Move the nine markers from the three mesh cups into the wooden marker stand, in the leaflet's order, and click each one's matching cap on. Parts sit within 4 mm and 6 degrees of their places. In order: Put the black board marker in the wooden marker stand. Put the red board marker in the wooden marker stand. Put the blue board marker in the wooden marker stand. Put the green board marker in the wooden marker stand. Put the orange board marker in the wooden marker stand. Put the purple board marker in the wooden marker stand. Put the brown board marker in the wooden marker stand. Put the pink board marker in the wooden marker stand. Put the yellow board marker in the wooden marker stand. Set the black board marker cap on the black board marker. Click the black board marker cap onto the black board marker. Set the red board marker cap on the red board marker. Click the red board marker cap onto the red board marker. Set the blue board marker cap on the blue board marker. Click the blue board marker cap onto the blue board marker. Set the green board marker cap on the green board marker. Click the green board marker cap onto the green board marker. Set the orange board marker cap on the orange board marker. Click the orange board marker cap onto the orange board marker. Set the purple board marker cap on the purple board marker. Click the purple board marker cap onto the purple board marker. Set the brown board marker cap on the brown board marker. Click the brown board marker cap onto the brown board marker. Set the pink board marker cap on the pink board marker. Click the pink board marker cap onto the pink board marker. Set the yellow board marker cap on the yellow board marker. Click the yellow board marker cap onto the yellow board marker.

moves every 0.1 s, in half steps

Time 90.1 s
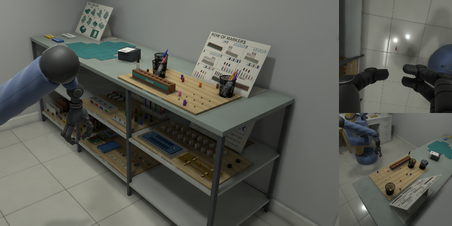C526 R397710594500600500433500426028t500474659i515525660m485525660e415582494

R498522499
R497548500
R497574500
R497590498
R497602498
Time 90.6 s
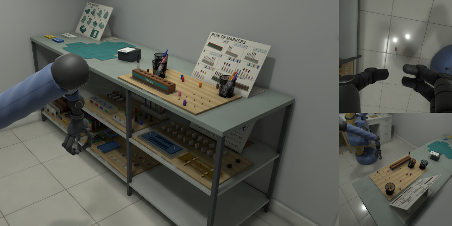C526 R397728594499600500433499426028t500474659i515525660m485525660e421589500

R496606499
R496606499
R497606498
R497606498
R496606499501502498500
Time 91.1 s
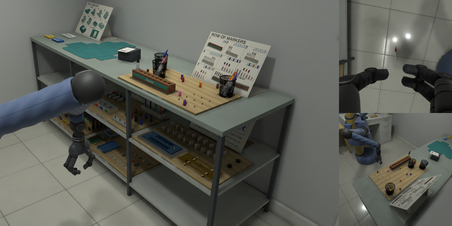C526 R396758594499600500433499426028t500474659i515525660m485525660e431607512

R496606499
R496606499
R496606499
R496606499
R497604500
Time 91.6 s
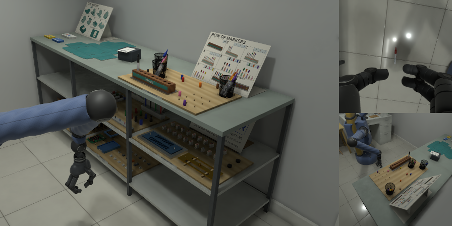C526 R395787595499600499432499426028t500474659i515525660m485525660e439629523

R497604500
R498606499
R497606498
R497606498
R497606500501502498500
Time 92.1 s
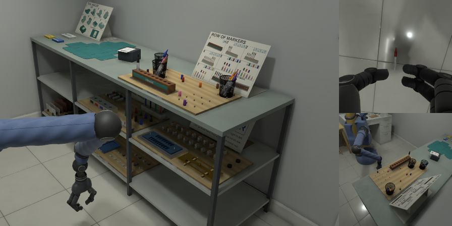C526 R395813595499600499432499426028t500474659i515525660m485525660e442653530

R500606500
R500606500
R498606499
R498604499
R500594500
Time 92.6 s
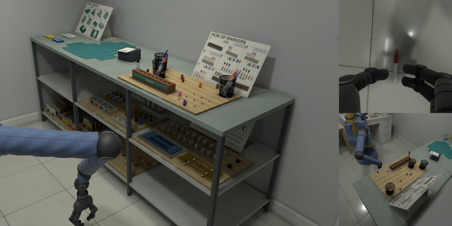C526 R395845595500600499432499427028t500474659i515525660m485525660e442679533

R498582499
R498560499
R500540500
R502518501
hold
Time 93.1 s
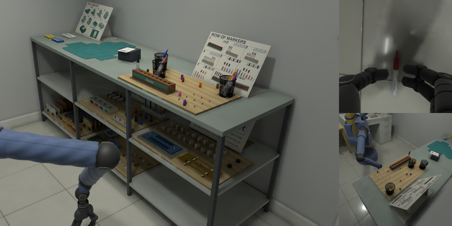C526 R395858595500600500432500427028t500474659i515525660m485525660e440692534

R500496500
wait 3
R502496501
R503496500
hold
hold
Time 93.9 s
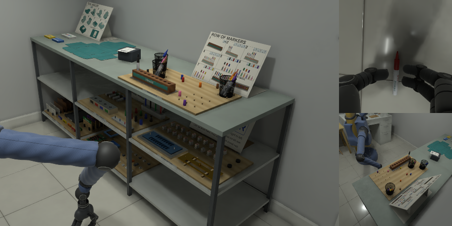C526 R395858595500600500432500427028t500474659i515525660m485525660e440691534

hold
R498512499
R497526498
R496530495
R497526498500498500500
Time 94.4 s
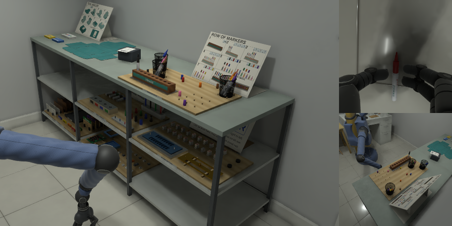C526 R395863594500600499432500427028t500474659i515525660m485525660e439695534

R498522499
R500518500
R500514500
R498514499
hold
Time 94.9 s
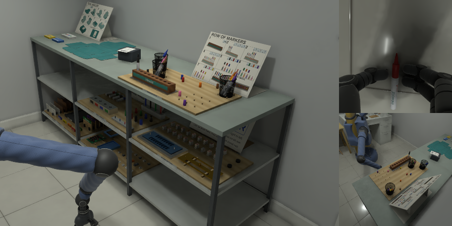C526 R394868594500600499432500427028t500474658i515524660m485524660e438700534

R500500500
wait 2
Rt500504500i500495500m500495500
hold
Ri500495500m500495500
Rt500503500i500495500m500495500
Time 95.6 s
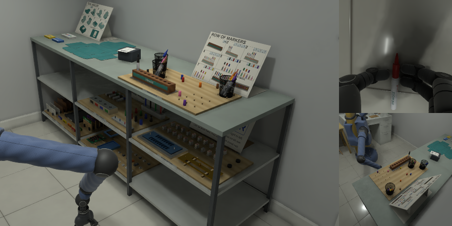C526 R394868594500600500432500427021t500477658i515520660m485520660e438700534

Rt500503500i500495500m500495500
Rt500503500i500495500m500495500
Rt500504500i500495500m500495500
Rt500504500i500495500m500495500
Rt500499500i500499500m500499500
Rt500501499i500499499m500499499
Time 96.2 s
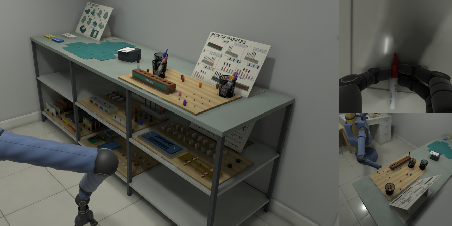C526 R394868594500600500432500427012t500480659i515514661m485514660e438700534

Rt500502498i500498498
Ri500499499
Rt500504499i500497499m500498499
hold
hold
R501492498
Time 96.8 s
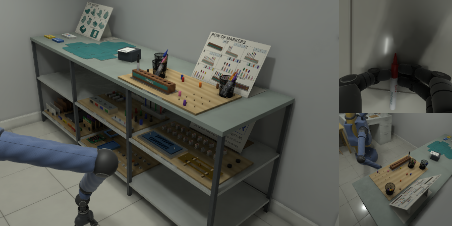C526 R394869594500600500432500427011t500480658i515514660m485514660e438700534

R501488498
R500484500
R499482502
R500478500
R500472500
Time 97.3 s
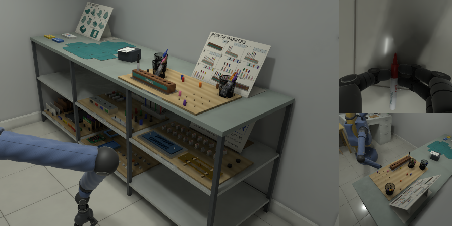C526 R395865594500600500432500427011t500481658i515514660m485515660e438697534

R500456500
R500442500
R500438500
R500446500500500500500
R498466499
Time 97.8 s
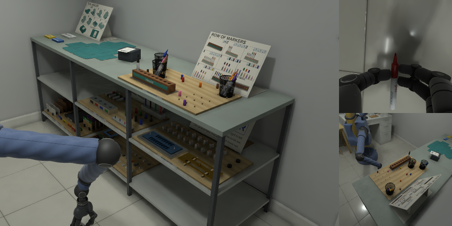C526 R394853594500600500432500427011t500481658i515514660m485515660e441686534

hold
hold
hold
R502474501
R502446501
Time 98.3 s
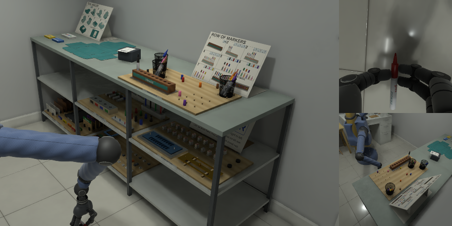C526 R394850594500600500432500427011t500481658i515514660m485515660e441684533

R502418501
R500404500
R502392501
R502388501
R503386500
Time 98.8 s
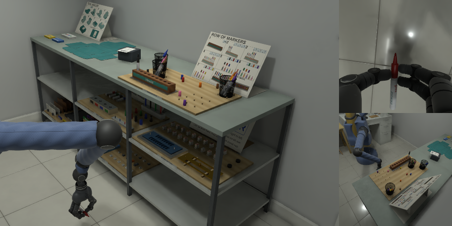C526 R395824594501600500432501426011t500481658i515514660m485515660e443661531

R503386500
R502388501
R502388501e490414477
R502388501e488416470
R503386500e485416468
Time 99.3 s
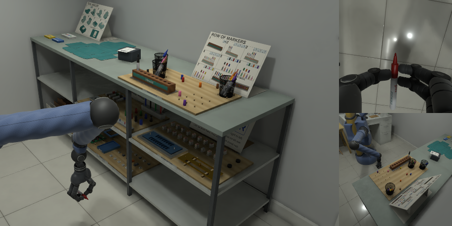C526 R395794594501600500432501426011t500481658i515514660m485515660e440636526

R503386500
R503386500
R500388500
R500388500
R502388501
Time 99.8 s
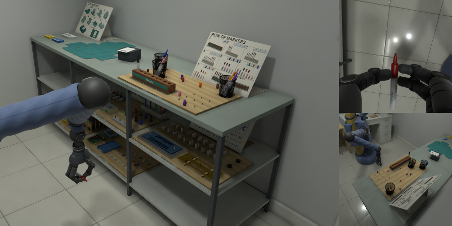C526 R396768594501600500432501426011t500481658i515514660m485515660e434613516

R502388501499498502500
R502386501
R502386501
R502386501
R502388501
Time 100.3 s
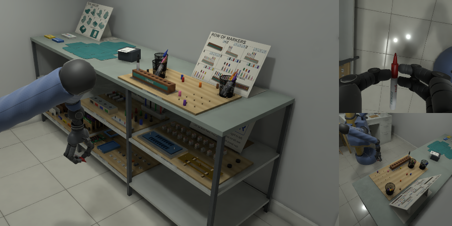C526 R396735594500600500433500426011t500481658i515514660m485515660e424594503

R502392501
R502398501
R502416501
R502438501
R500468500e487486490
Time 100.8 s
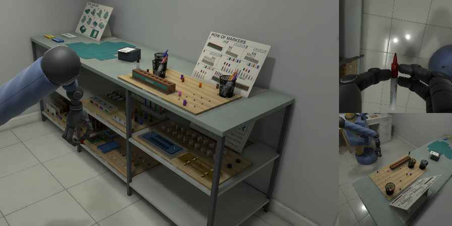C526 R397712594500600500433500426011t500481658i515514660m485515660e415582494

R500486500e495494496
Re502502501
hold
hold
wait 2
R497498498
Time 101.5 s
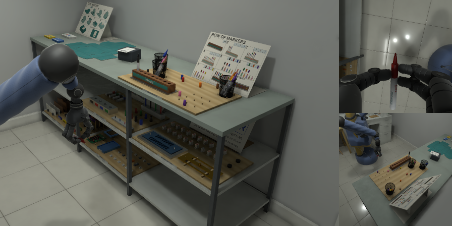C526 R397710594500600500433500426011t500481658i515514660m485515660e414581494

hold
R498498499
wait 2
R498496499
R498490499e502496497
R498484499e502490497
R498478499e503482500
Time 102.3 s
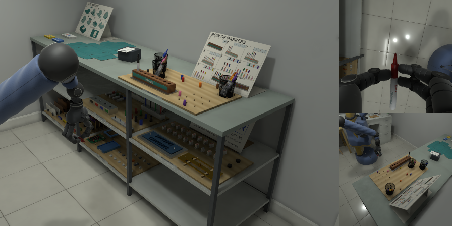C526 R397709594500600500433500426011t500481658i515514660m485515660e414580494

R498472499e504478501
R498464499e506470499
R498458499e504466498
R498454499e501462498
R498448499e498460496
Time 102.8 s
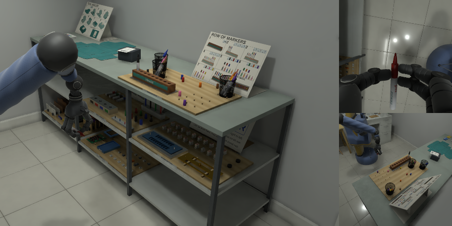C526 R397700594500600500433500426011t500481658i515514660m485515660e414571494

R498452499e501462496
R498456499e502464497
R500458500e503466500
R500460500e503466500
R498464499e506468499
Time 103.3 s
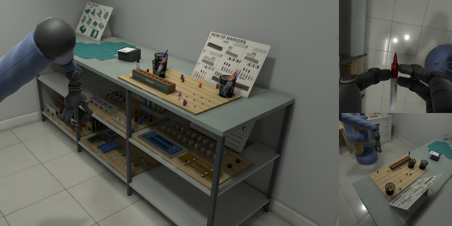C526 R397689594500600500433500426011t500481658i515514660m485515660e413560493

R497460498e504466498
R498458499e504464498
R498460499e503464500
R498462499e504466498
R498460499e504468498
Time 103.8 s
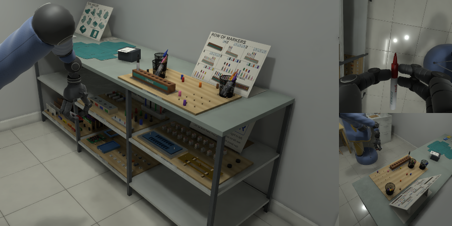C526 R397679594500600500433500426011t500481658i515514660m485515660e413550494

R498458499e504466498
R498458499e504464498
R498458499e504464498
R498462499e506466499
R498460499e503466500
